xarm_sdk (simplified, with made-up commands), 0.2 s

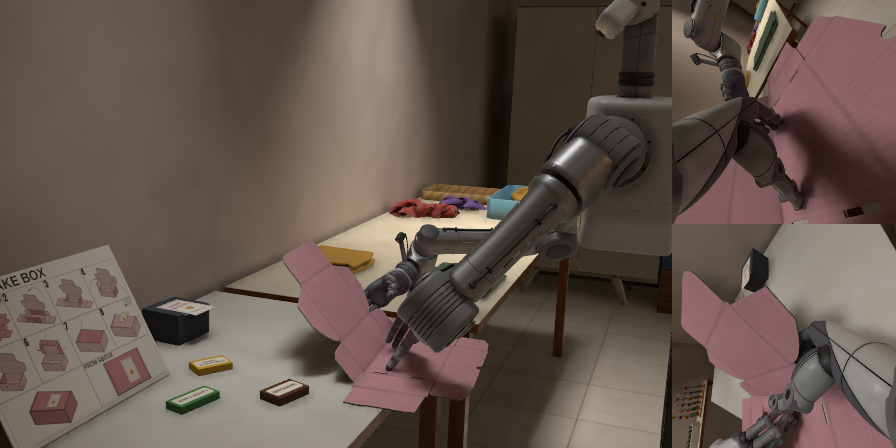R 601 -109 870, -24 97 -8, 79 15 -59, 62, tips 12 12 134, 25 90 135, 7 89 136, -11 91 131. L 498 23 794, 44 4 -90, -22 97 -6, 104, tips 8 13 132, 24 -114 134, 6 -113 135, -11 -113 132. Base. Camera -40 1653 1429, 38 -90 -19, -92 -40 2
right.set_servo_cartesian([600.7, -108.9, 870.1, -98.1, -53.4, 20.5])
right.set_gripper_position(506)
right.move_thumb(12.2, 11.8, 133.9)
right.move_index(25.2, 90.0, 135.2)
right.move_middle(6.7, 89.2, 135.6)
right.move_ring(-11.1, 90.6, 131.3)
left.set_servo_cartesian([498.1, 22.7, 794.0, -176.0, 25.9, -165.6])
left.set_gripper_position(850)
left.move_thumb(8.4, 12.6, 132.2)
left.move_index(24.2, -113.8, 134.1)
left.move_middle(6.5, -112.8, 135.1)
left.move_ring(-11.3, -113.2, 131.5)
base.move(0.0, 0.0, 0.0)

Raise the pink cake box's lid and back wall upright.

right.set_servo_cartesian([584.4, -109.3, 868.9, -109.0, -61.1, 31.7])
right.set_gripper_position(483)
right.move_thumb(11.9, 11.6, 133.9)
right.move_index(24.5, 86.3, 134.9)
right.move_middle(6.6, 87.5, 135.4)
right.move_ring(-11.0, 90.1, 131.3)
left.set_servo_cartesian([498.7, 24.6, 782.4, -175.6, 25.6, -165.5])
left.set_gripper_position(776)
left.move_thumb(10.4, 0.6, 135.2)
left.move_index(27.2, -103.7, 137.1)
left.move_middle(6.5, -112.4, 135.1)
left.move_ring(-11.3, -112.8, 131.5)
base.move(-0.2, 0.1, 0.0)
